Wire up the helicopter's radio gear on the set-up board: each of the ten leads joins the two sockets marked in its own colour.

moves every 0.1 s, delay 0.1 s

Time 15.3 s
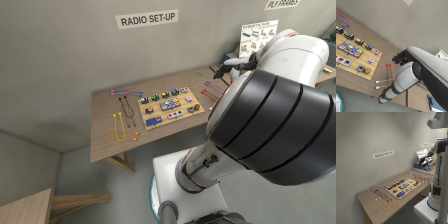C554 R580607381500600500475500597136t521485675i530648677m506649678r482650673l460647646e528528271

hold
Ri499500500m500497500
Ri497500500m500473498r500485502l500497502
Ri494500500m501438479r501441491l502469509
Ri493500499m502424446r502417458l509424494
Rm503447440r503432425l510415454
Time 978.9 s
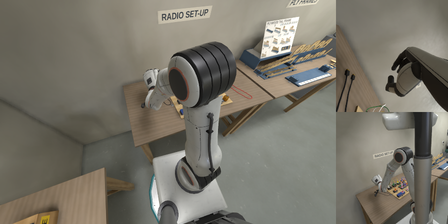C554 R478633425531557576455439565010t524544655i525589656m509562605r486557594l470555584e514534301

R497509509493517514500
R498509508493518514500
R499510508493518515500
R500510508493519516500
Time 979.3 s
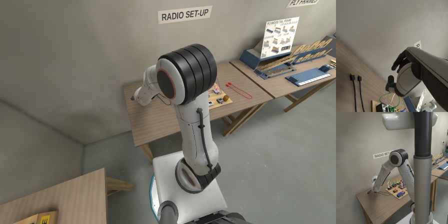C554 R477638428534571561484440578010t524544655i525589656m509562605r486557594l470555584e510536304

R501510508493519517500
R501511508493519519500
R502512508492520519500
R503512508492520519500
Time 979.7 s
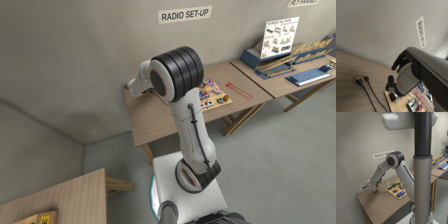C554 R476644431527586543523451584010t524544655i525589656m509562605r486557594l470555584e505539309

R504513509492520520500
R505515508492520521500
R505517508492521522500
R505519509492520521500
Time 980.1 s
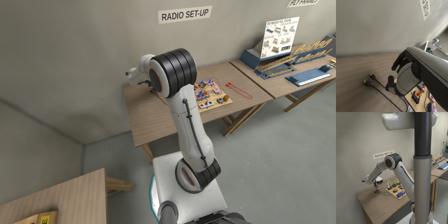C554 R477653434506597524565478573010t524544655i525589656m509562605r486557594l470555584e504544318

R504524511492517518500
R503527511493513513500
R502524509496507507500
R502519507498503502500
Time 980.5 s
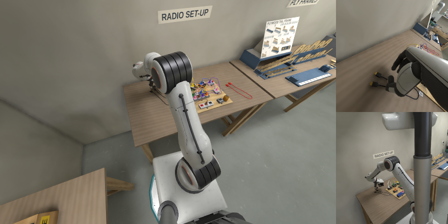C554 R476664438489598514581500559010t524544655i525589656m509562605r486557594l470555584e503551327

R501510503
hold
hold
hold
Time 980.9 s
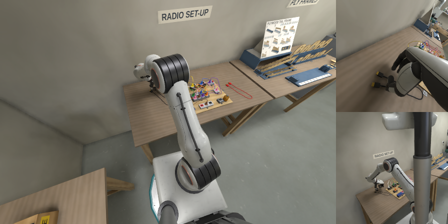C554 R476667440490599514581500559010t524544655i525589656m509562605r486557594l470555584e502553329

hold
R501499499
R502498499
hold
R501499499
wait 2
R494504506499500501500
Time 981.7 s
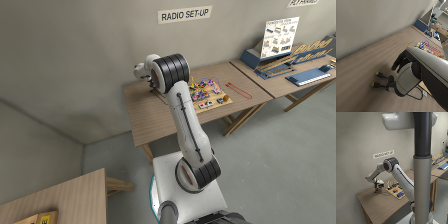C554 R477667439490599514581500559010t524544655i525589656m509562605r486557594l470555584e502552328

R488510513499501502500
R488514513498501503500
R491515509
R495516505500500502500
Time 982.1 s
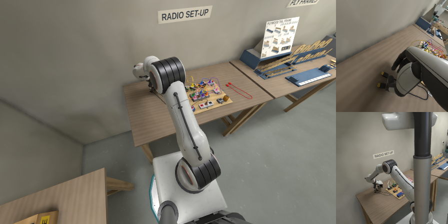C554 R472672444487599511582504558010t524544655i525589656m509562605r486557594l470555584e499559334

R497516502
R500512501500500501500
R501509500
R501508499
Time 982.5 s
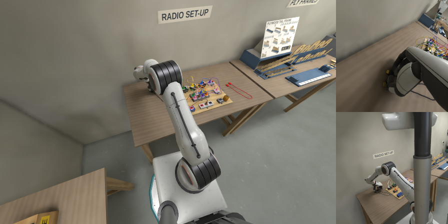C554 R470678446485598511581506558009t524545654i525589656m509562605r486557594l470555584e498562336

hold
Rt500498502
hold
Rt500500502i500497500
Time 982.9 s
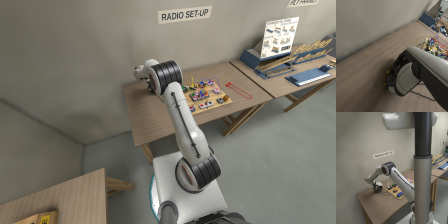C554 R470678446485598510581507558008t525546653i525589656m509562605r486557594l470555584e498562337

Rt499503502i500495500
hold
Rt499502501i501495500
Rt499496501i500498500
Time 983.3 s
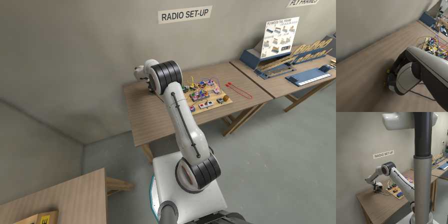C554 R470678446485598510581507558002t525550653i525585657m509562605r486557594l470555584e499562337

Rt499499500i500497498m500500499r500500499l500500499
Rt500503499i501495497m500500496r500500496l501500496
Rt500505499i501493497m500499495
R501504497i501494497m500500495r500500496l501501496
R501500497t500506499i501493497m500500495r500500496l501501496
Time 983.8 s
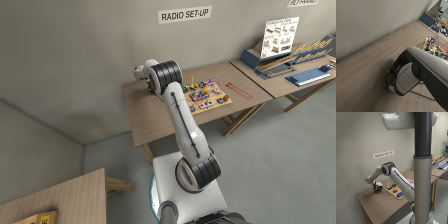C554 R470678446485598510581507558001t526550653i526583656m509562602r486557590l470556581e498562337

R501496498m500500496r500500496
R501491498t500507498m500500496r500501496l500501497
R501485499t500506498i501493497m500500496r499501496l500501497
R501480499t500503499i501496498m500500496r499501496l500501497
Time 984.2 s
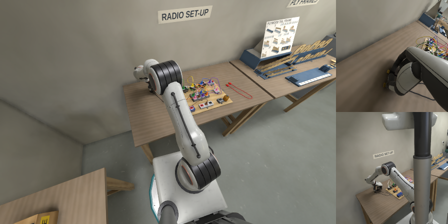C554 R470677445485598510581506558001t525550654i525583656m509562596r486557585l470557577e499562336

R501477500i501496499m500501496l500501497
R501478500r500502498
R501481499i500497499m500502499
R501489499m500501500
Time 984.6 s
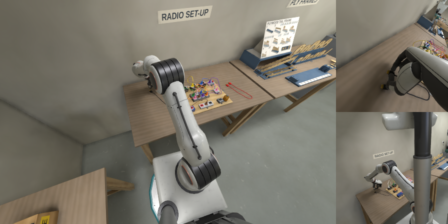C554 R470667445486598511581506558001t525550654i526583657m509563591r486559581l469558573e500557333

hold
hold
R509502499501499499500
R516506498502496498500
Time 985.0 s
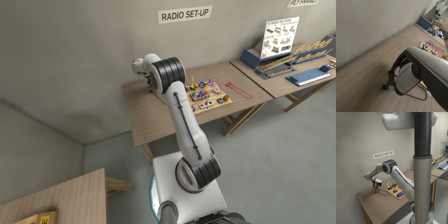C554 R470666445486598511581506558002t525550654i525583657m509563591r486560581l469558573e500557333

R520510497502495498500
R520513497502495498500i501496498r499501500
R515516498t500505498i501495498m500500499r499501499l500501500
R509516498501498499500
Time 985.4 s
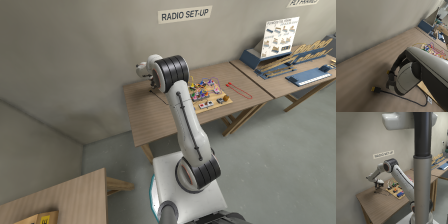C554 R479671445488599512577501564002t525550654i526583657m509564591r486560581l469558573e503555332

R505513499t500506497i501494497
R502508499i501495497m500500499r500501499l500500499
R501505499t500503499i500497499
R501504499l501500500
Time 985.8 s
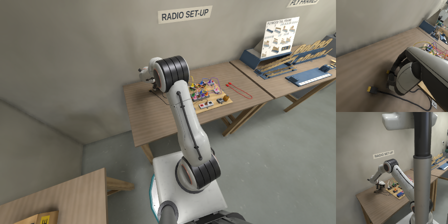C554 R480676445489599513576500565002t525550654i526583657m509564590r485561580l469559573e503556333

Rm500500501r500500501
Rm500500502l501499501
hold
hold
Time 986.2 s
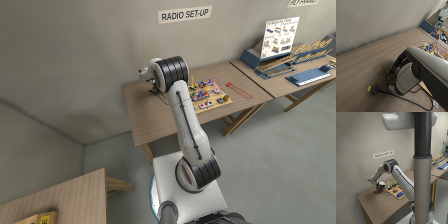C554 R480677445489599513576500564002t525550654i525583657m509563591r486561581l469559573e503557334

Rt500502499i500499499
Rt500499500i500499500m500500499l500501500
Ri500501500
Rt500498500i500502500
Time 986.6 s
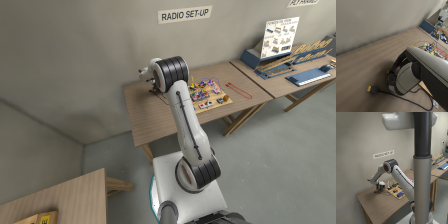C554 R480677445489599513576500564003t525549654i525583657m509563590r486561581l468559573e503557334

R500499499t500497500i500503500
Rt500497500i500503500
Rt499496500i499505500m500499506r500499502l501498503
Rm500499508r501495505
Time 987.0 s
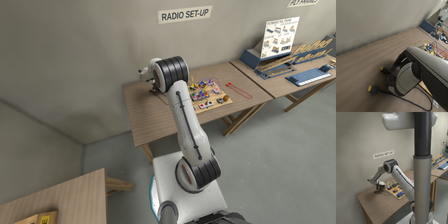C554 R480677445489599513576500564008t525546654i525587657m509563592r486561582l469559574e503557334

Rt499499500i499502499m500500509r500496506l501497508
Rm500500508r500499504l500499505
R501499500499500499500i500499500m500500503r500500503l500500504
R501501500497500497500m499500503r500500503l501500502
